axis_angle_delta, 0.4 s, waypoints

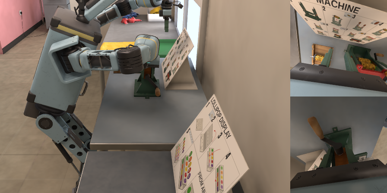R 419 -137 132, 1 32 -95, -98 18 5, 40. L 586 163 301, 1 0 -100, -17 -99 0, 38. Base. Camera 162 -1623 762, 14 88 -45, 99 -16 0

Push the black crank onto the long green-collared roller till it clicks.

right position: -0.4 -1.1 1.5; rotation: 0.09 -0.97 0.21 2.1
left position: 0.0 0.1 -0.1
base: 0.0 0.0 0.0
